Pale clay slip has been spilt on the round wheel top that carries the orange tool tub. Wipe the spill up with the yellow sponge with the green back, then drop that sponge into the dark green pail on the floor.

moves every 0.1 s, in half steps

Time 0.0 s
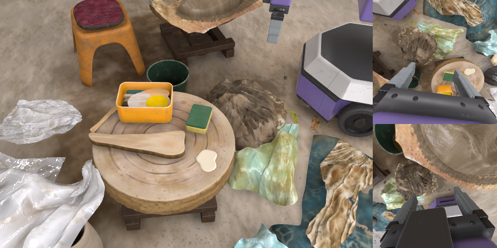C548 R546664568500600500527500596094e614599616 L560641467500600500473500404094e624557513

hold
L496504499500504502500
L489510496499510506500
L471526492495524513500
L452542487492540523500
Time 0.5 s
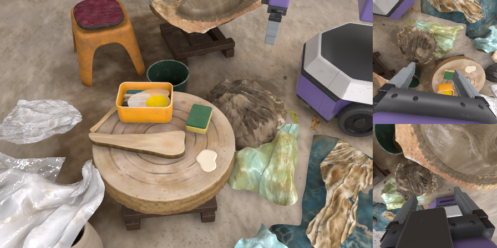C548 R546664568500600500527500596094e614599616 L559642467498600500470499405094e623557512

L434560483486554530500
L421570478481564535500
L415576475471570535500e458512463
L414574473457570530500e452520476
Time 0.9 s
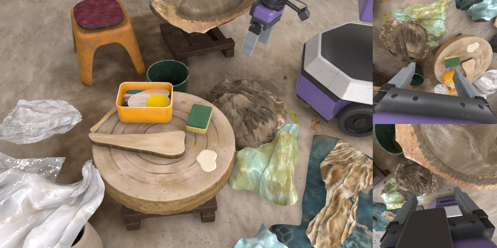C548 R546664568500600500527500596094e614599616 L545654463478597494439481423094e618557506

L416572471444566524500e444532497
L418568472438562516500e438544513
L422562471432558505500
L426556469427552496500
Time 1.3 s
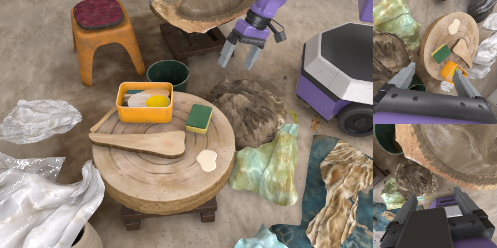C548 R546664568500600500527500596094e614599616 L531666458462589474420455462094e607564507

L430554470425546486500
L432556471425542477500
L436560473427538467500
L439562478429532458500
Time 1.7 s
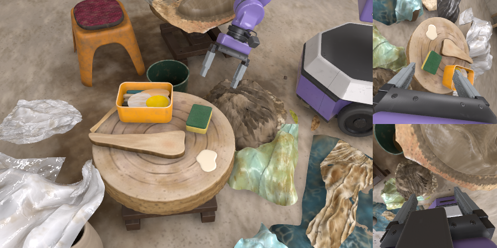C548 R546664568500600500527500596094e614599616 L520676452463576447409458504094e595586523

L445562481434526453500
L450556484440522454500
L462546486450516462500
L473532491465512473500
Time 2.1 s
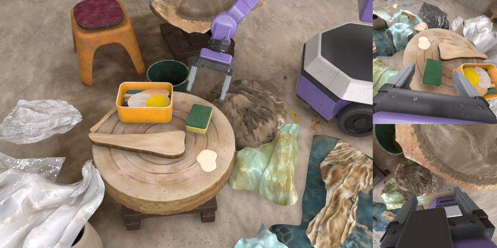C548 R546664568500600500527500596094e614599616 L512685449473565429404487525094e589613529

L485518495476508485500
L492508498489504494500
hold
hold
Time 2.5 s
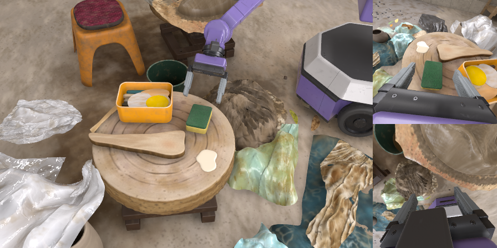C548 R546664568500600500527500596094e614599616 L509688448475557422405500530094e588620529

hold
L498508498
L499520494500498500500
L496542487500496500500
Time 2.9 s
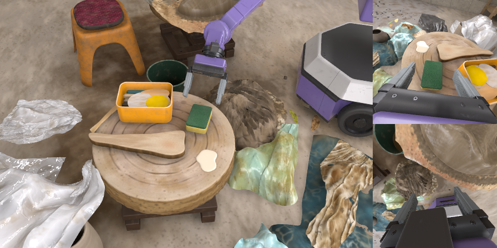C548 R546664568500600500527500596094e614599616 L509690448475557422405500530094e588621528

L493556482500496500500
L492562478500496500500
L492558476
L494548478
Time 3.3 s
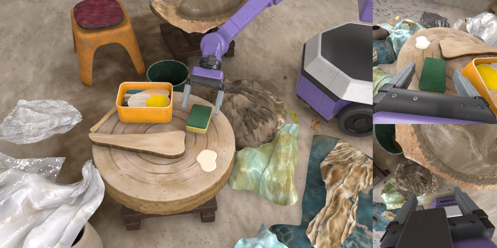C548 R546664568500600500527500596094e614599616 L508699444478557421404500527094e585628523

L495538483
L496526487
L498516491
L497508495
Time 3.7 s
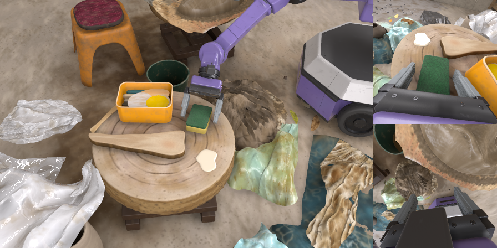C548 R546664568500600500527500596094e614599616 L507705442478557421404500527094e584632519

hold
hold
hold
L502500500500500500460
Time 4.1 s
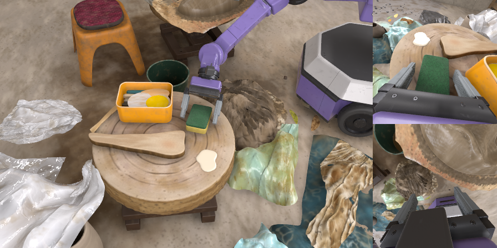C548 R546664568500600500527500596094e614599616 L507705441478557421404500527094e584633519

L502500500500500500460
L500500500500500500471
L500500500
L500500500
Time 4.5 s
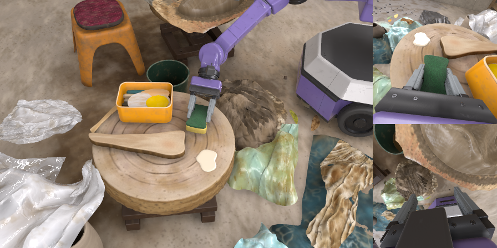C548 R546664568500600500527500596094e614599616 L507705441478557421404500527050e584633519

L500492500
L500482500
L500460500
L501442496
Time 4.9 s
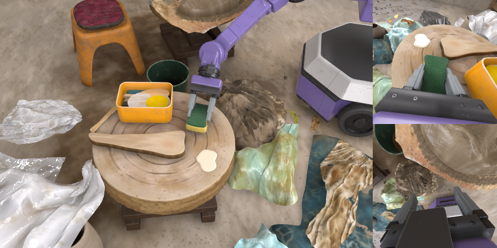C548 R546664568500600500527500596094e614599616 L507703441478557421404500527050e584630520

L509434473500504500500
L520442447500508500500
L532464419500512500500
L538486399500514500500
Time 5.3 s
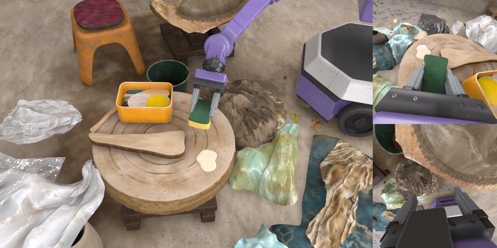C548 R546664568500600500527500596094e614599616 L510693434474557422405500531050e584621520

L542500388500514500500
L544504386500516500500
L544506386500516500500
L544504386500518500500
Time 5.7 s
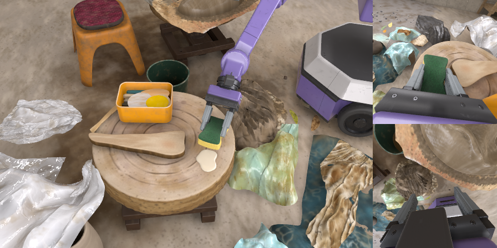C548 R546664568500600500527500596094e614599616 L517693415467557425408500540050e581617511

L544506386500516500500
L544506386500516500500
L544506388500516500500
L541506396500516500500
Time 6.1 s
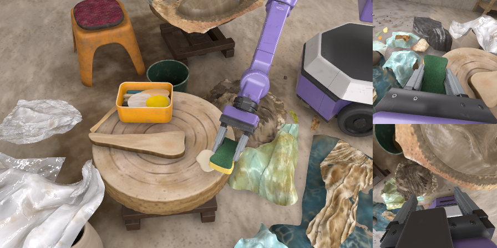C548 R546664568500600500527500596094e614599616 L525694395461558428413500548050e578614495

L532504417500514502500
L524502441e504490436
L514500470e503492462
L507498487500502500500e501496482
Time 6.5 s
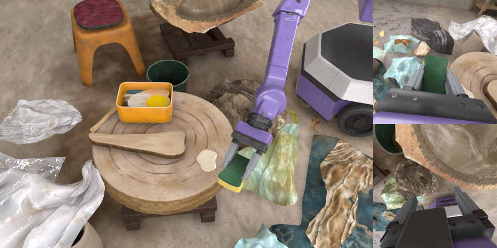C548 R546664568500600500527500596094e614599616 L530695383456557431416500554050e579612483

Le500500498
hold
hold
hold
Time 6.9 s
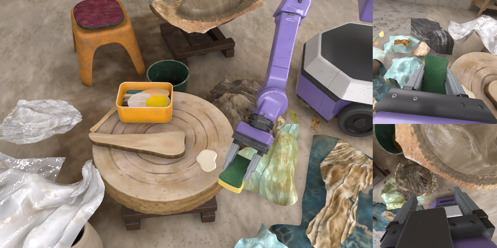C548 R546664568500600500527500596094e614599616 L530695383455557431416500554050e579612482

L500508500
L498518502
L495534503
L493544505
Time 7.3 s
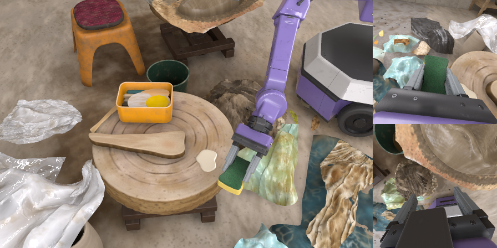C548 R546664568500600500527500596094e614599616 L530697383456557431416500554050e579615483

L486546509
L479540514
L471526521
L467514522
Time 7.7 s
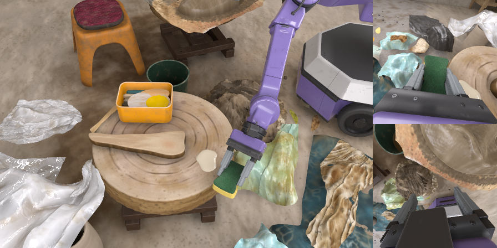C548 R546664568500600500527500596094e614599616 L527704384456557431416500554050e578622484

L462506525
L462502525
L462502525
L462502525
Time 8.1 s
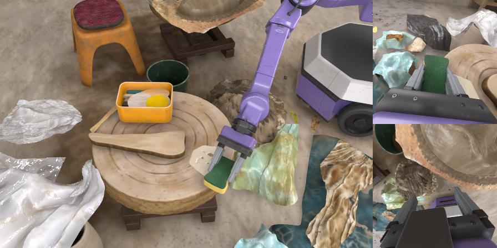C548 R546664568500600500527500596094e614599616 L520705389456557431416500554050e578625486

L462502525500498500500
L462502525
L462502525
L462502525
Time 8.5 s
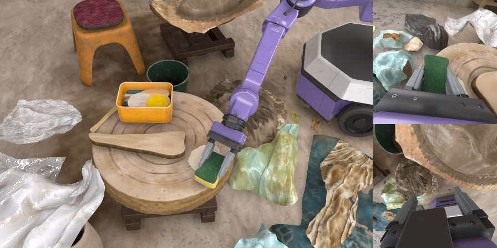C548 R546664568500600500527500596094e614599616 L514705393456557431416500554050e578627488

L462502525
L462500525
L462500525500498500500
L466500528500496500500
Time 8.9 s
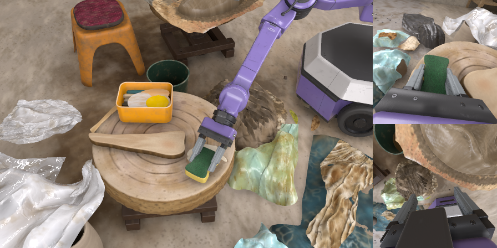C548 R546664568500600500527500596094e614599616 L507705397457557430415500553050e578629489

L477502532500486500500
L491500537500478502500
L502500541500470502500e505526538
L508500542500468500500e507524536
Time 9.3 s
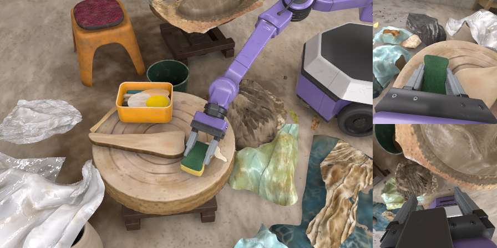C548 R546664568500600500527500596094e614599616 L505705403464557426410500544050e579632493

L510502543500468500500
L510502543500468500500
L508502544500470500500
L506500544500474500500
